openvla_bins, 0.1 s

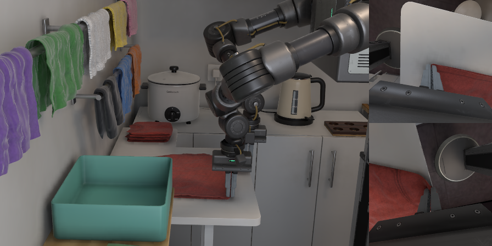R 211 126 1681, -1 95 30, 100 3 -5, 4. L 133 200 1456, -2 95 30, -100 -3 5, 2. Base. Camera 645, 1 -95 -30

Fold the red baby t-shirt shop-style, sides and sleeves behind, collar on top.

132 127 127 128 128 128 13 133 128 127 128 128 128 0 128 128 128
